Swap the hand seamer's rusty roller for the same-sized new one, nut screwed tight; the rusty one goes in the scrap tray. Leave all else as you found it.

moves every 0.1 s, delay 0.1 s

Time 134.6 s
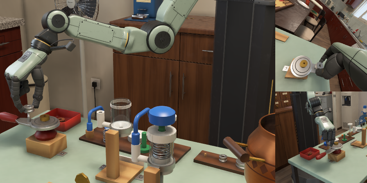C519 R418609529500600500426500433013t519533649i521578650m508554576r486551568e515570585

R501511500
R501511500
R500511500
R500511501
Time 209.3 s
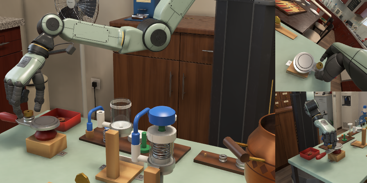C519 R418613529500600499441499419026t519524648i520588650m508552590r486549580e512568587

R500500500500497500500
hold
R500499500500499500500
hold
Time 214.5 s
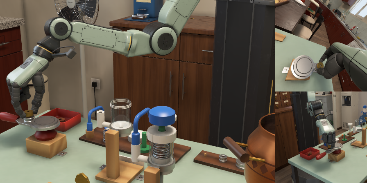C519 R418613528500600499421499439008t514538648i522576649m508554576r486551568e517571585

Rt518545478
hold
R499499501500504500500
R499499501500507500500t519545477
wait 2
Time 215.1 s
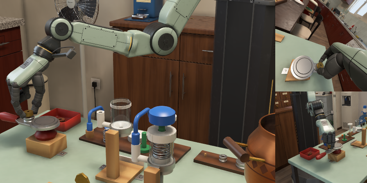C519 R418613528500600499419499442008t514538648i523576649m508554576r486551568e517571585

Rt520546477
R501499498500501500500
R501500499500500500500
Rt515545477i508460481
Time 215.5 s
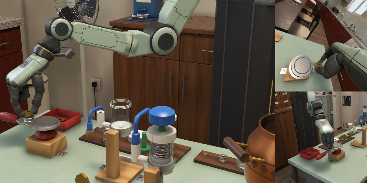C519 R417613530500600499418499443008t520538648i522576649m508554576r486551568e517571585

hold
hold
Rt513539482i507466485
R502500496t505517495i502485496
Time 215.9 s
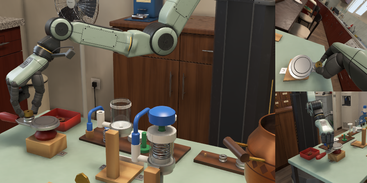C519 R417613530499600499418499442008t520538648i521576649m508554576r486551568e517571586

R503499495500502500500t499500500i500501500
Rt501500500
R502500496t502500500
Ri500500499
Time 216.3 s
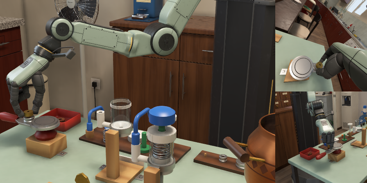C519 R418613529499600499417499444012t518535649i521578650m508554576r486551568e517571585

R501500499t502500499i500502500
Rt501496499i499506500m500499503r500499502
Rt501493499i499508500m500498508r500499506
Rt500494500i499505500m500498509r500497508
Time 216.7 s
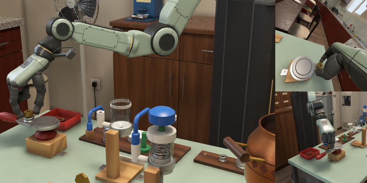C519 R418613528499600499417499444017t520532648i520582649m508553578r486551569e518571585

R500500501t500498501m500500508r500498508
Rt499500501i500499501m500500503
Ri500498500m500500503r500500503
Ri500498500m500500503
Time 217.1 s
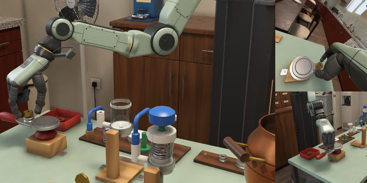C519 R418613529499600499417499444022t520528649i520586650m508552586r486548578e518571585

Rt500501500r500500501
hold
R500500499500499500500
R500500499500497500500
R500500500500496500500
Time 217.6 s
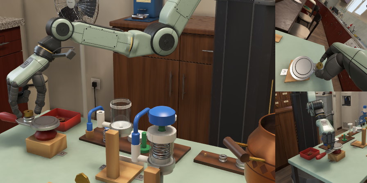C519 R418613529499600499418499443020t519529649i520584650m508552589r486548579e517571585

R501500501500496500500
R501500500500495500500
R501500499500495500500
R500500499500496500500
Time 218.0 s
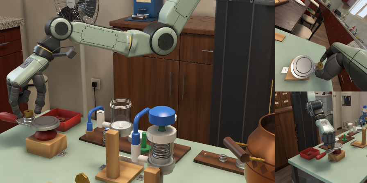C519 R418613529499600499422499438020t519529649i520584650m508552589r486548579e517571586

R500500500500496500500
R500499500500496500500
R500499500500496500500
R500500501500495500500
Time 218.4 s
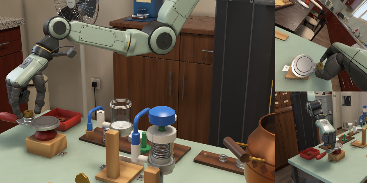C519 R418613528499600499426499433020t519529649i520584650m508552589r486548579e516570586

R500500501500495499500
R500500500500496499500
R500500500500496500500
R500500500500496500500
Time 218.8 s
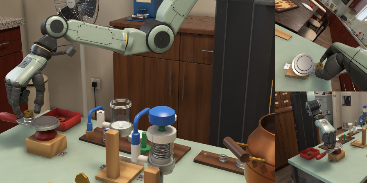C519 R418613529500600499431499428020t519529649i520584650m508552589r486548579e514570586

R500499500500496500500
hold
hold
hold
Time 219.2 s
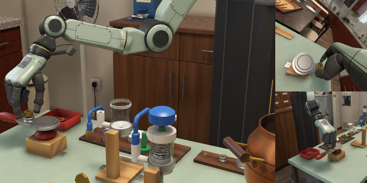C519 R418613529500600499435499424020t519529649i520584650m508552589r486548579e513569586

Rt500504499i500498500
Rt500506499i500496500
Rt500505500
Ri501496500
Rt500503500i501496500
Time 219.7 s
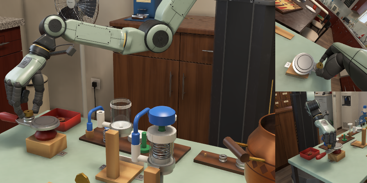C519 R418613529500600499435499424013t520534649i520581650m508552589r486548579e513569586

Rt500504500i501496500
Rt500503499
Rt502520494i503480494m500500498r500500498
Rt504536485i506465485m500500496r500500496
Rt506543479i508458478
Ri508459479m500500496r500500497
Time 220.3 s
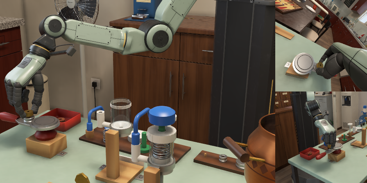C519 R418613529500600499435499424008t519537648i521577650m508552586r486548576e513569586

Rt507543480i509458479m500500496r500500497
Ri508458479m500500496r500501497
Rm500500496r500501497
Rm500500496r500501497
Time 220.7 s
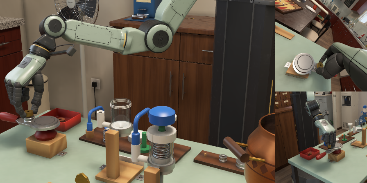C519 R418613529500600499435499424008t519537648i521576649m509552581r486549573e513569586

R500500500500502500500
R500500500500506500500t507543479m500501497r500501497
R500499500500509500500
R500499500500510500500
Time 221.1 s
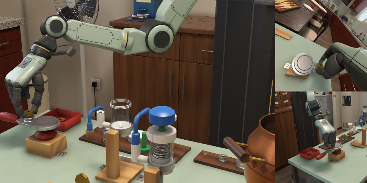C519 R418613529500600499430499428008t518538648i522576650m509553577r486550569e514569586

R500499500501510500500t509543480m500501499r500501499
R500499500501510500500
R499499501500508501500
Rt512544479
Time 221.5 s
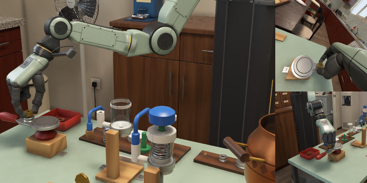C519 R418613528500600499421500439008t516538648i522576650m509554576r486551568e516571585

R499499501500501500500
hold
hold
R499499501500503500500
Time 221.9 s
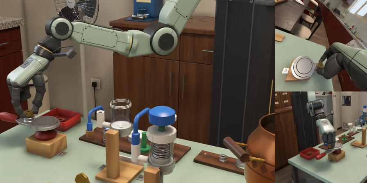C519 R418613528500600499420499440008t516538648i523576650m509554576r486551568e517571585

R499500501500506500500t513544479
hold
hold
R499499502501504500500
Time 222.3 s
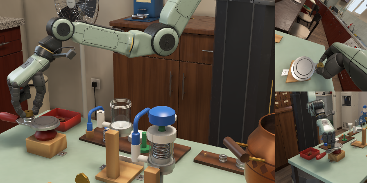C519 R418613528500600499417499444008t518538648i523576649m509554576r486551568e518572585

R499499502501506500500
R499500502500505500500
hold
hold
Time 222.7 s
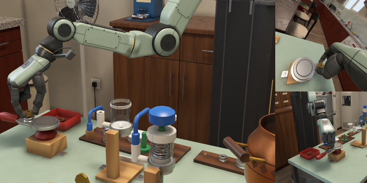C519 R419613528500600499414500449008t517538648i523576650m509554576r486551568e518572584

R498500502501503500500
R499499502501506500500t513544478i506459479
hold
R498500503
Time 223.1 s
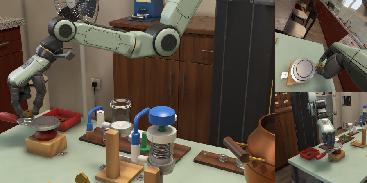C519 R419613528500600500412500453008t517538648i523575649m509554576r486551568e519572584

hold
Rt515544478
R498499503500502500500
R498499503500504500500
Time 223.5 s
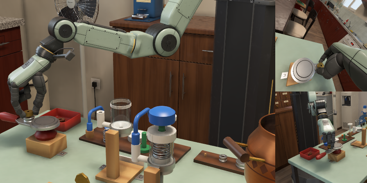C519 R419613528500600500412500453008t518538648i523575649m509554576r486551568e519572584

R499500503500506500500
R499500503500505500500
hold
R500500501
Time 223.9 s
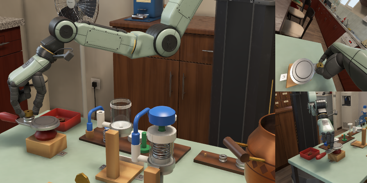C519 R418613528500600499409499458009t519537648i523576650m509554576r486551568e519572584

Rt514545478i507460480
Rt511535486i504468486
Rt504512497i501489497
Rt500499500i501500500
Ri500501500
hold
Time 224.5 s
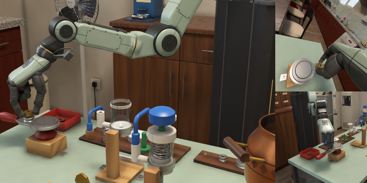C519 R418613529500600499409500458012t519535648i523578650m509554576r486551568e519572584

Rt501500500i500500499
Rt501498500i500502500
Rt501492500i499507500m500499504r500499503
Ri497508500m500498508r500498507
Rt500496500i498504500m500498509r500497508
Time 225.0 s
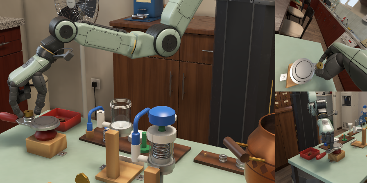C519 R418613529500600499409500459019t519530648i522583650m509553578r486551569e519572584

Rm499500507r500499507
Ri500498500m499500505r500500505
Rt500501500
Rm500500503
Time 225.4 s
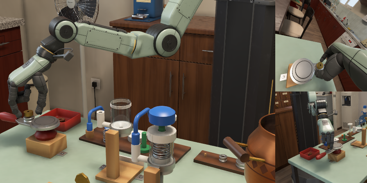C519 R418613529500600499409500459021t519528648i520585650m508552587r486549578e519572584

hold
R500499500t500497500i499502500
R500493500t500493500i499506500
R500486501r500499501
R502476502500501500500
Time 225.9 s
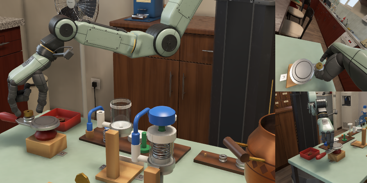C519 R418611529500600499409500458027t519524649i520589650m508552590r486549579e519572583

R504470503499501501500
R510470504497500506500
R516474507495499511500
R520477509493499514500
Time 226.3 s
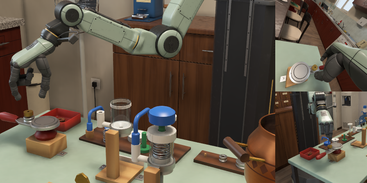C519 R421599530493600496409492459030t519522648i520591650m508552590r486548580e521573584

R522478511493499515500
R523478511493499515500
R523478511493499515500
R521480510494499514500
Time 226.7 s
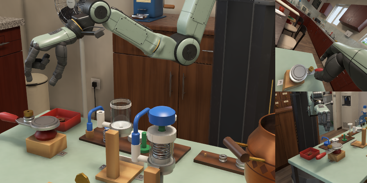C519 R430588534471594485414467460030t519522648i519591650m508552590r486548580e537582592

R518483509495499512500
R513488506496500509500
R508493503497500506500
R504497501
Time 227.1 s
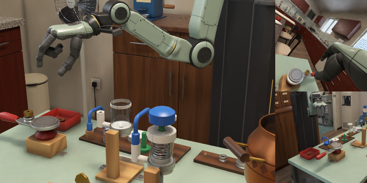C519 R436581538455587478422450463030t519522648i519591650m508552590r486548580e552586600

R501499501
hold
hold
hold
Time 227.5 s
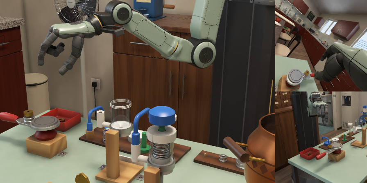C519 R437580538455586478422450463030t519522648i519591650m508552590r486548580e552586600

hold
hold
hold
hold
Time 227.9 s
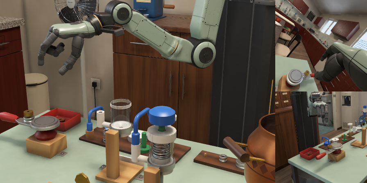C519 R437580538455587478422450463030t519522648i519591650m508552590r486548580e552586600

done
